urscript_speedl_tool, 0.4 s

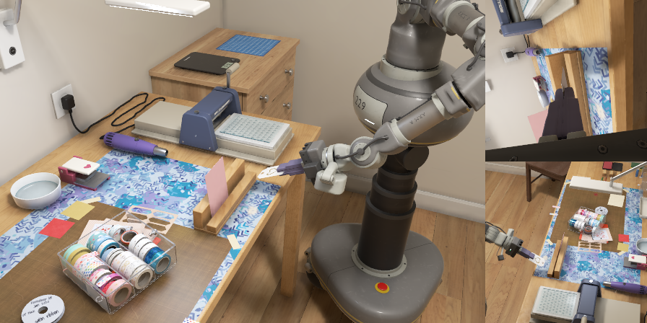R 105 669 1011, -80 45 39, 41 89 -19, 0. Camera 757, 0 54 84, 100 0 0

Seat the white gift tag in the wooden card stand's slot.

speedl(in_tool([-0.014, -0.076, 0.016, -0.69, -0.01, -0.02]), a=5)
rq_move(255)
